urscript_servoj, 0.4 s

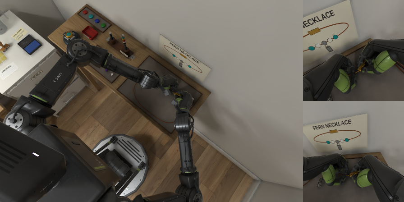R joints 39 36 -48 102 34 -48 80, 563 -75 921, 16 69 -70, 98 -22 0, 0, tips 7 44 121, 17 60 127, 7 46 63, -10 43 56, -22 42 51. L joints 92 15 -115 84 55 -39 93, 568 -45 902, -5 -33 -94, -99 10 1, 0, tips 16 -39 106, 20 -52 109, 7 -45 62, -10 -44 56, -22 -42 51. Torso joints 443. Base. Camera 244 -186 1795, 23 20 -95, 65 -76 -1
servoj([0.6728, 0.6332, -0.8430, 1.7749, 0.5980, -0.8294, 1.3987]) # right
rq_move(255) # right
set_thumb([0.007, 0.044, 0.121]) # right
set_index([0.017, 0.060, 0.127]) # right
set_middle([0.007, 0.046, 0.063]) # right
set_ring([-0.010, 0.043, 0.056]) # right
set_little([-0.022, 0.042, 0.051]) # right
servoj([1.5977, 0.2630, -2.0033, 1.4606, 0.9656, -0.6739, 1.6284]) # left
rq_move(255) # left
set_thumb([0.016, -0.039, 0.106]) # left
set_index([0.020, -0.052, 0.109]) # left
set_middle([0.007, -0.045, 0.062]) # left
set_ring([-0.010, -0.044, 0.056]) # left
set_little([-0.022, -0.042, 0.051]) # left
set_torso([0.443])
set_base([0.000, 0.000, 0.0000])

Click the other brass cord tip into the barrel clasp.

servoj([0.6677, 0.6277, -0.8462, 1.7676, 0.5926, -0.8238, 1.3989]) # right
set_thumb([0.025, 0.078, 0.100]) # right
set_index([0.027, 0.013, 0.097]) # right
set_middle([0.007, 0.045, 0.063]) # right
set_little([-0.022, 0.042, 0.050]) # right
servoj([1.5979, 0.2630, -2.0034, 1.4606, 0.9664, -0.6739, 1.6280]) # left
set_thumb([0.019, -0.050, 0.100]) # left
set_index([0.021, -0.040, 0.100]) # left
set_middle([0.006, -0.045, 0.062]) # left
set_ring([-0.010, -0.044, 0.055]) # left
set_base([0.000, 0.000, -0.0001])
